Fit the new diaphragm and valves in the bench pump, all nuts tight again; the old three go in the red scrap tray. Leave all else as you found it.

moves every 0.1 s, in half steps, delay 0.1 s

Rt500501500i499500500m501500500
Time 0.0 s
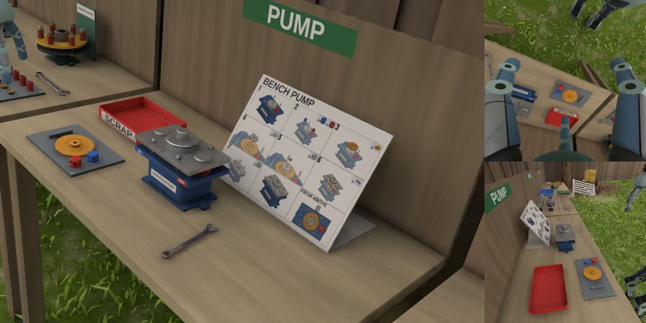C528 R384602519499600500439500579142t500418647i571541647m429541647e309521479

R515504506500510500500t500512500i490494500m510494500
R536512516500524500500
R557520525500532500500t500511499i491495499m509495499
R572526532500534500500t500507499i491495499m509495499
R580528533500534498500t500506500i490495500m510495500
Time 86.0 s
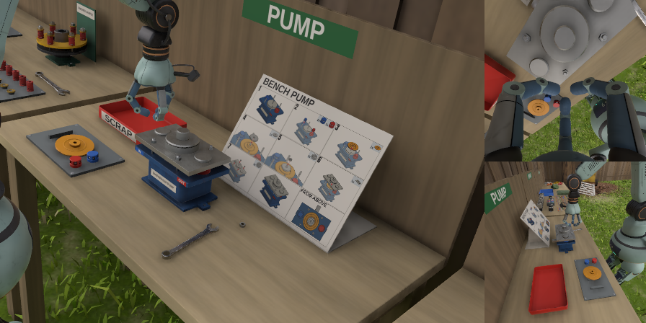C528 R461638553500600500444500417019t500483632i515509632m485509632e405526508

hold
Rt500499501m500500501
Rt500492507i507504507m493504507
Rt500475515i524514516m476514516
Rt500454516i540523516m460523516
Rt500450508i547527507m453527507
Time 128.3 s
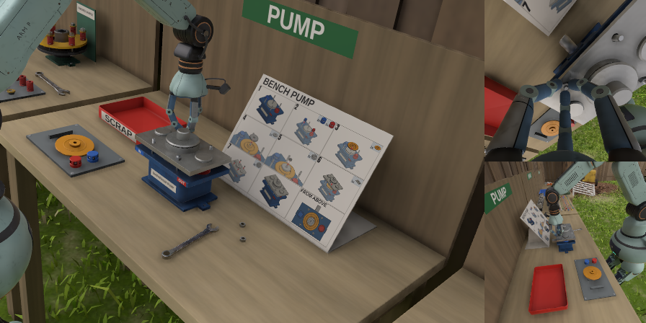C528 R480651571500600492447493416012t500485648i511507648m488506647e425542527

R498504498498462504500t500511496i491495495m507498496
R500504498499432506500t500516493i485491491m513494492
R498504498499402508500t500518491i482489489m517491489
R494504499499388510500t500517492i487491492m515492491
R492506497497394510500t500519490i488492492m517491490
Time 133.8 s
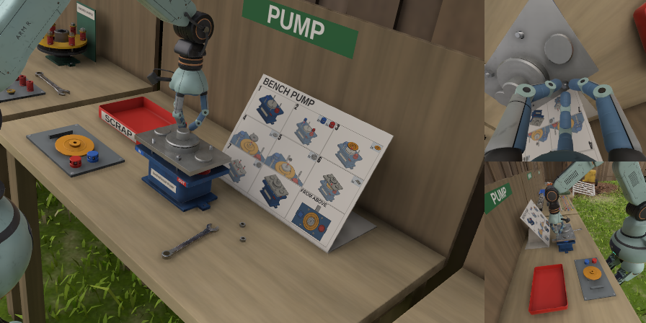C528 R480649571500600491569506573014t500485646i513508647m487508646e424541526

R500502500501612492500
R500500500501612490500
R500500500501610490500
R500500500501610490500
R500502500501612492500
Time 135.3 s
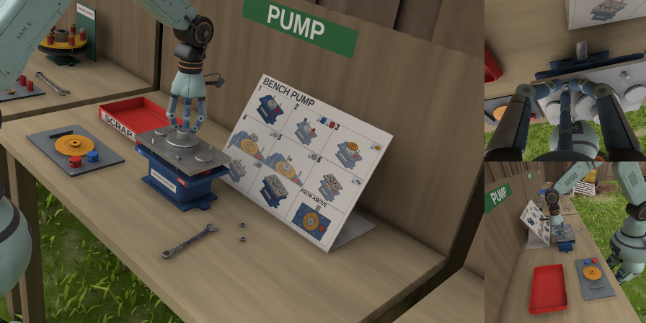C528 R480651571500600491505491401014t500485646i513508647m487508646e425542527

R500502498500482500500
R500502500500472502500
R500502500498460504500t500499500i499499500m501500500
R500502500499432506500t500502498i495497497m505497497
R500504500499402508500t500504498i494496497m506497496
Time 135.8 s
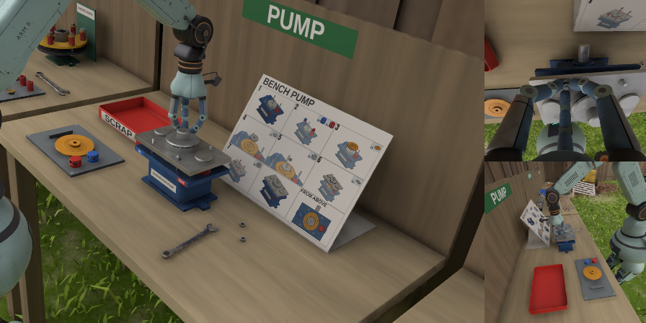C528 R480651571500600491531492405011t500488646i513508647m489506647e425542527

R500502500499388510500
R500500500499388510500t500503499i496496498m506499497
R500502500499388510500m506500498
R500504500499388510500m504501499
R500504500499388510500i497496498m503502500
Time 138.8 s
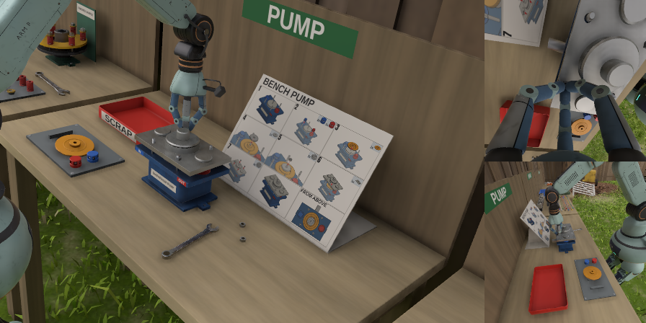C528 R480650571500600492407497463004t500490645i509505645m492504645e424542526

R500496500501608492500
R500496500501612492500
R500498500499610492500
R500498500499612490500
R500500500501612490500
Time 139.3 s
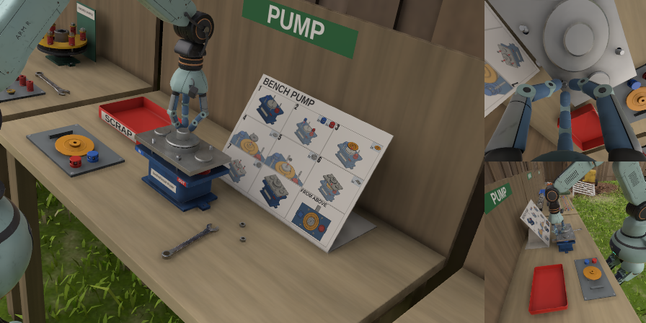C528 R480649571500600491420505560014t500485647i513508646m487508646e424541526

R500500500501612490500
R500500500501612492500
R500500500501612492500
R500502500501610490500
R500502500501610490500
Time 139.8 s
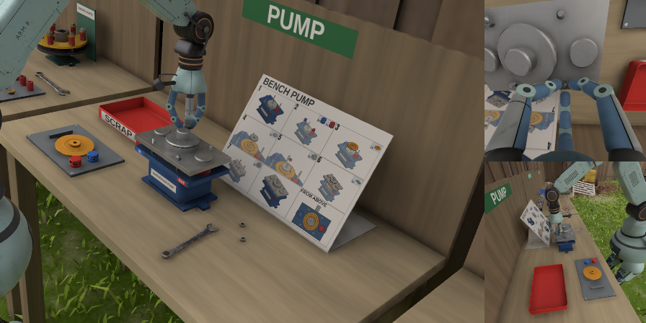C528 R480649571500600492513508599015t500485647i513508646m487508646e424541526

R500500500501612492500
R500500500501612492500
R500500500501612490500
R500500500501610490500
R500500500501610492500
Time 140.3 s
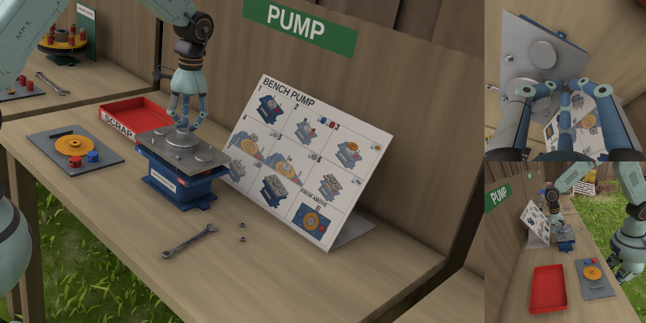C528 R480649571500600492592503538015t500485647i513508646m487508646e424541526

R500500500501612492500
R500500500501612492500
R500500500501612490500
R500502500499612490500
R500504500501612490500
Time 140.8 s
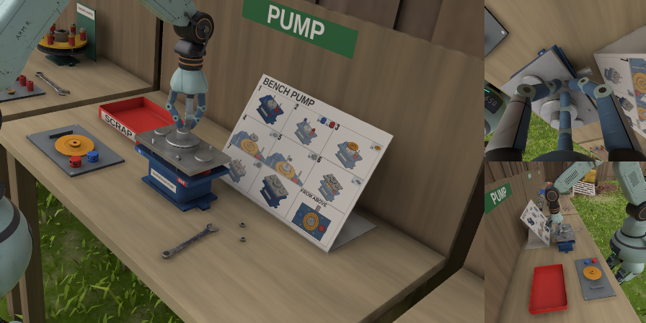C528 R480649571500600491585495448015t500485647i513508646m487508646e424541527

R500504500501610490500
R500504498501606492500
R500510498501580494500
R500512500500552496500
R500508500500526498500
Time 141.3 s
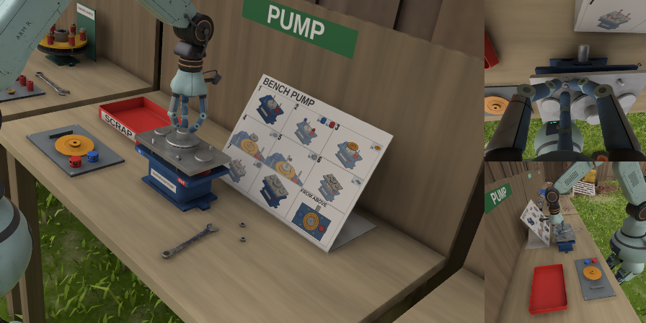C528 R480651571500600491509491401014t500485646i513508646m487508646e425542527

hold
hold
R500502500500492500500t500504500i496498500m504498500
R500502500500482502500
R500502500498472502500t500504500m504498500
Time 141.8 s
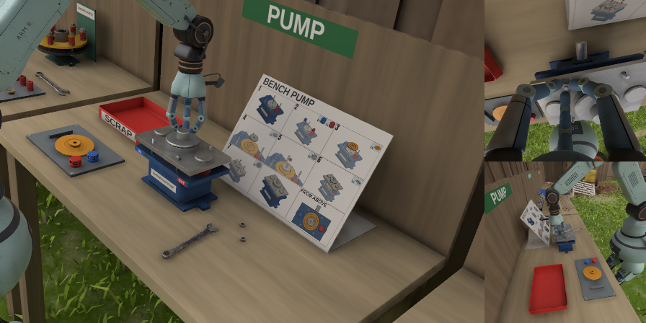C528 R480651571500600492512492401011t500488646i512507647m489507647e425542527

R500502500498460502500t500499500i499499499m501499499
R498502498499432506500t500503498i495496497m505497497
R500502498499404508500t500504498i494495496m507497496
R500502500499390510500i494495497m506498497
R500502500499388510500
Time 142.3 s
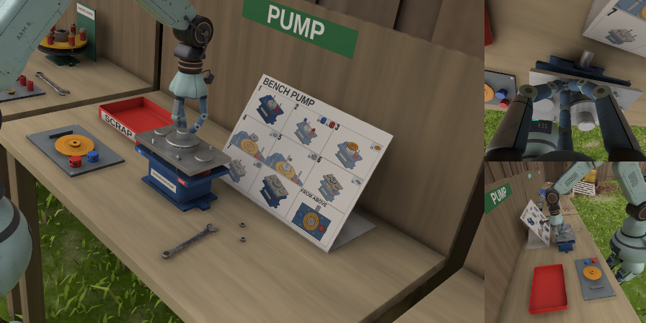C528 R480651571500600491572494431009t500488646i511507646m490506646e425542527

R500502500499388510500
R500502500499386510500
R500502500499388510500
R500502500499388510500
R498504502499388510500
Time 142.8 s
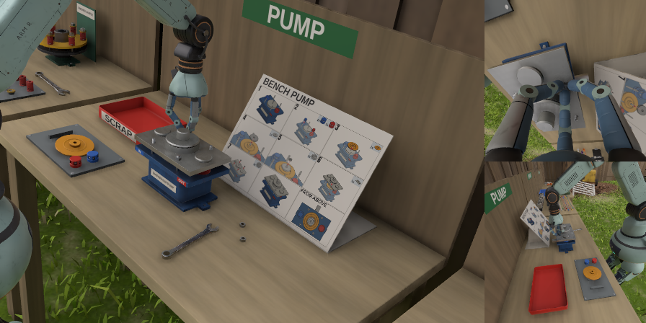C528 R480651571500600491598502518008t500489646i511507646m490505646e425542527

R498504502499388510500i496495497
R498502500499388510500
R498502500499390510500
R498504500499388510500
R498504500499386510500
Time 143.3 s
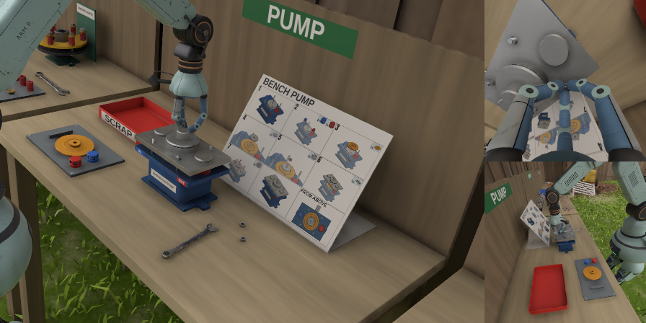C528 R480651571500600491524508597007t500489646i510506646m489505646e424542527

R498504500499388510500i497496498m506500498
R498504500499388510500
R498504500499386510500
R498504500499388510500
R498504500499390510500
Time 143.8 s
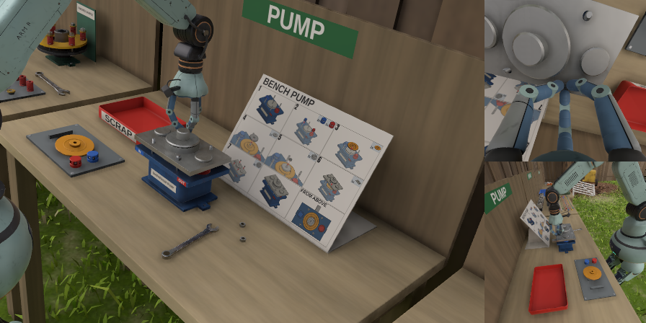C528 R480651571500600492427506568007t500488646i511505646m490505646e424542527

R498504500499388510500
R498504500499388510500i497499499m504500499
R498504500499386510500
R498504500499386508500
R498504498499394508500
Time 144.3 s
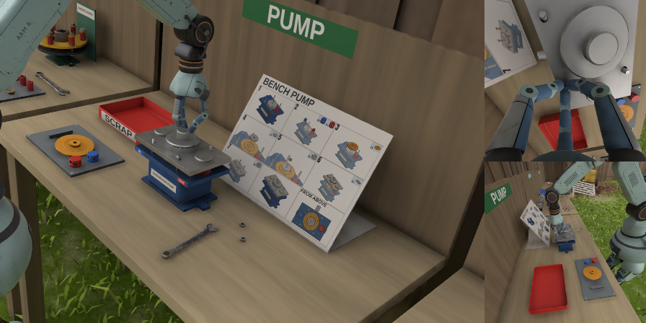C528 R480651571500600492402498482007t500489646i511505646m491505646e424542527

R498504498499436506500
R498506500498476502500
hold
R498504498
R498504498500502502500i497499499m502499499
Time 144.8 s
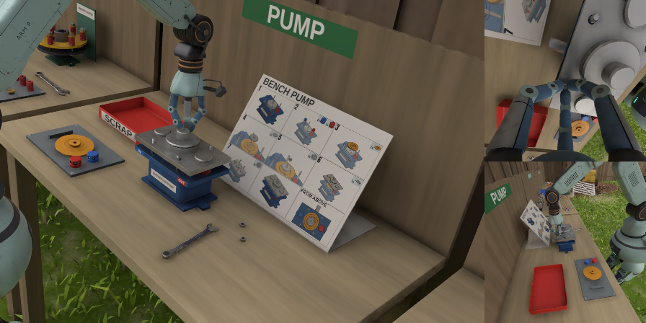C528 R480651571500600491417496445007t500489646i511505646m491506646e424542527

R498500498500508500500t500501500i499500500m501500500
R498494500500520498500t500499500i501501500m499501500
R498492500500556496500t500498500i502501500m498501500
R500494500501592494500m498501500
R500496500501608492500t500498500m498501500
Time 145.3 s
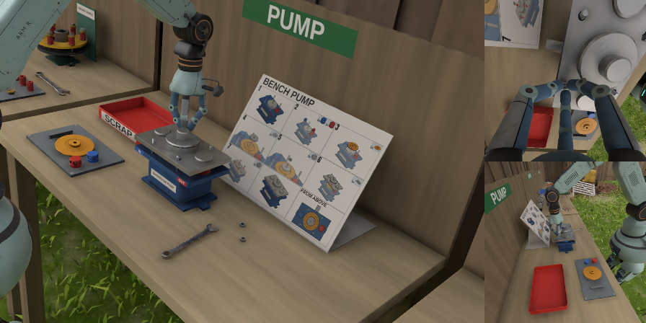C528 R479650571500600491404497472009t500487646i512506646m490506646e424542526

R500496500501612490500t500498500i501501500m498501500
R500498502501612490500m498501500
R500500500501612490500m498501501
R500500500499612492500
R500500500501610492500i500501501
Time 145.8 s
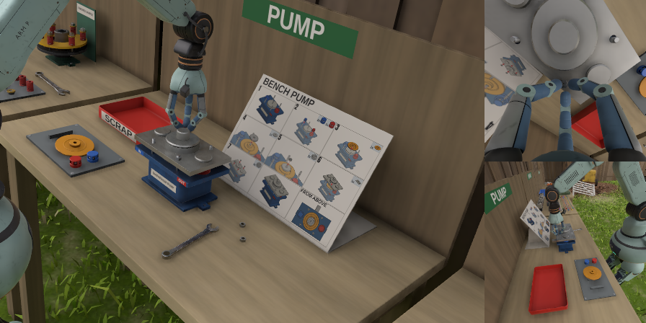C528 R479649571500600492428506569014t500485646i513507646m487508646e424541526

R500500500501610490500
R500500500501612490500
R500500500501612492500
R500500500501612492500
R500500500501612492500
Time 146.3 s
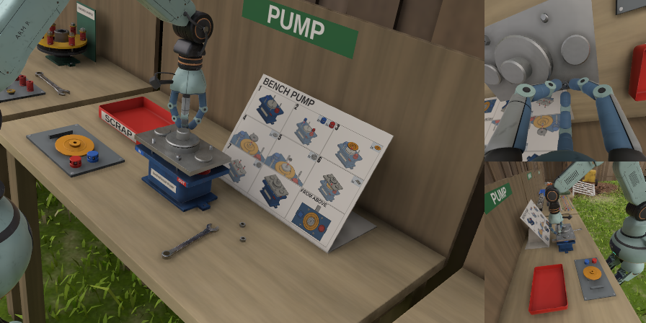C528 R479649571500600492533508594015t500485646i513508647m487508647e424541526

R500500500501612490500
R500500500499612490500
R500500500501612492500
R500500500501612490500
R500500500501612490500
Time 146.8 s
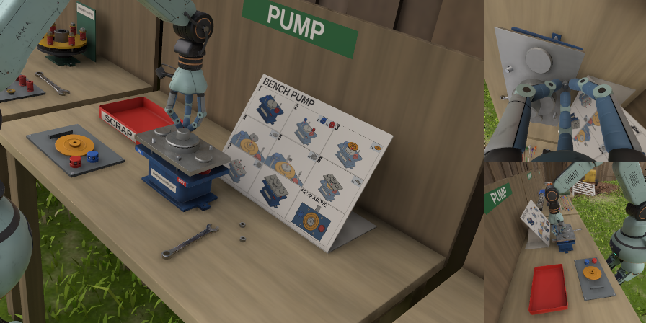C528 R480649571500600491598502518015t500485646i513508647m487508647e424541526

R500500500501610492500
R502502500501612492500
R500502500501612490500
R500504500501612490500
R500504500501610490500
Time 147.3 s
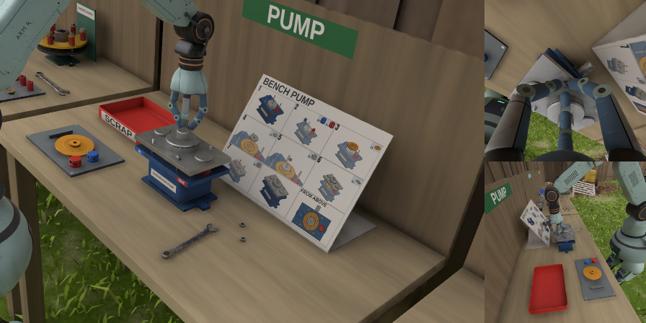C528 R480649571500600492573494431015t500485646i513508647m487508647e424541526

R500506500501606492500
R500508498499582494500
R500510498500552496500
R500508500500526498500
hold
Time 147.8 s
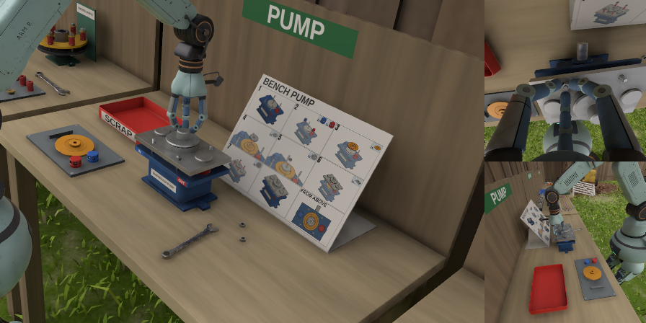C528 R480651571500600491507492401015t500485646i513508647m487508647e425542527

hold
R500502500500492500500t500504501i495497500m504497500
R500502500500482500500
R500502498500474502500t500504500i499499499m504497500
R498502498498462504500t500501499i496497498m502499499
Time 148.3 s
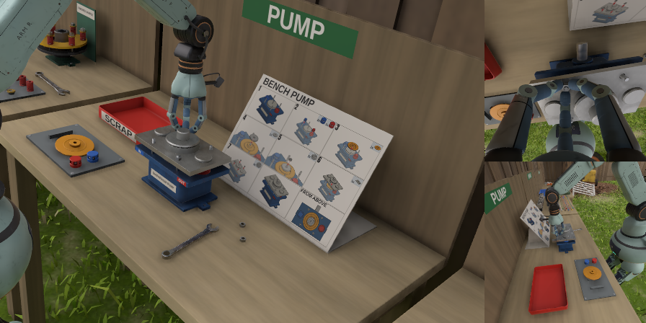C528 R480651571500600492514492401010t500488647i512507648m489506647e425542527

R498502500499432506500t500504497i492495495m506497496
R500502500499402508500
R500502500499390510500
R500502500499388510500i493495497
R498502500499388510500
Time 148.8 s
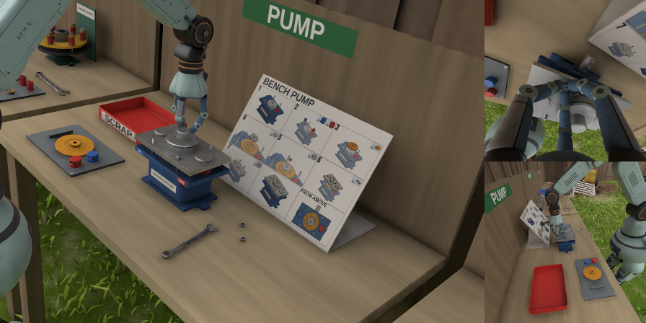C528 R480651571500600491585496448009t500488646i511508647m489504646e425542527

R500502500499388510500i495493497m506502498
R500502500501388510500
R498502500501388510500
R498502500499388510500
R500502500499386510500
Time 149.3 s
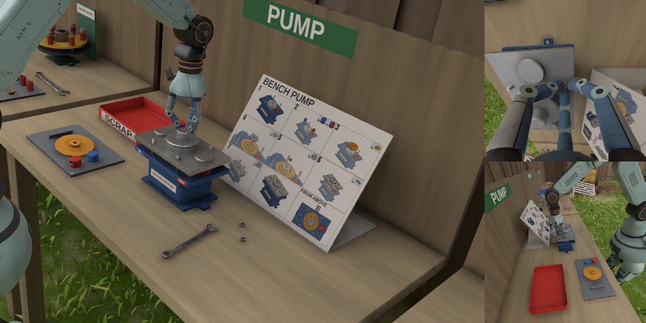C528 R480651571500600491593503538009t500489646i511507647m489506646e425542527

R500502500499388510500
R498502502499388510500
R498502502499388510500
R498502500499388510500
R498502500499388510500
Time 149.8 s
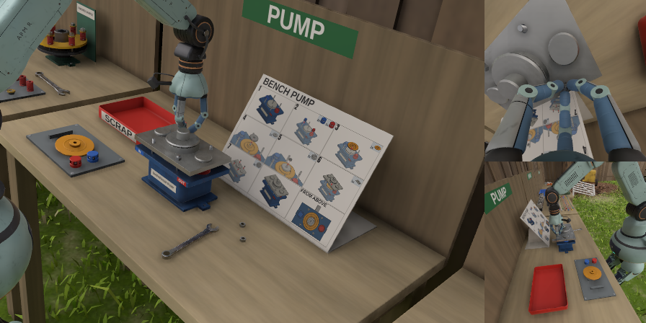C528 R480651571500600491502509600009t500488646i511506647m489506646e425542527

R498502502499390510500
R498502500499388510500
R498502500501390508500
R498502500501388510500
R498502500499388510500
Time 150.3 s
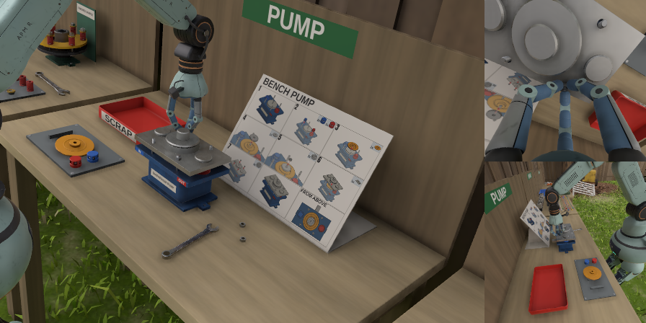C528 R480651571500600492415504552009t500487646i511505647m489506646e425542527

R498502500499386510500
R498502500499388508500
R498502500499388508500i494497497m505498498
R498502500499396508500
R498502500499436506500
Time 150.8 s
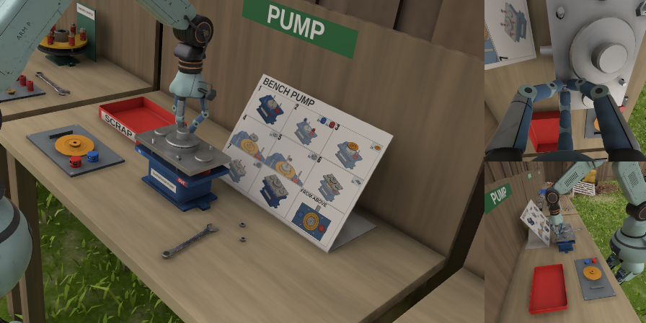C528 R480651571500600491411496455009t500487646i510506647m490506646e424542527

R498504500500476504500
hold
R498502500500500500500
hold
hold
